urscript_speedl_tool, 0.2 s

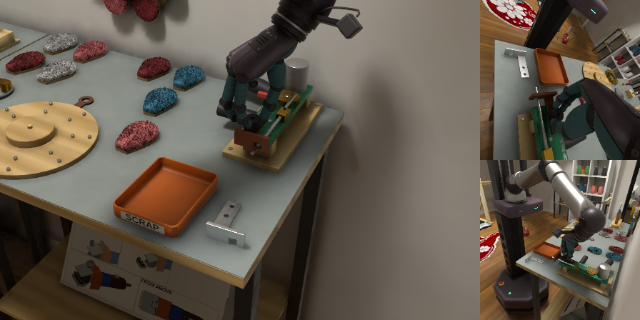R 38 440 700, -1 100 0, -90 -1 -44, 18, tips 15 30 124, 24 62 125, 6 64 125, -10 43 55, -22 42 51. Base. Camera 519, 2 60 80, 100 -4 0

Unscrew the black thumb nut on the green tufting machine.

speedl(in_tool([0.002, -0.002, -0.001, 0.01, -0.05, 1.17]), a=5)
rq_move(203)
set_thumb([0.010, -0.057, 0.011])
set_index([0.001, 0.025, 0.001])
set_middle([0.000, 0.031, 0.006])
set_ring([0.000, 0.000, 0.000])
set_little([0.000, 0.000, 0.000])
set_base([0.000, 0.000, 0.00])
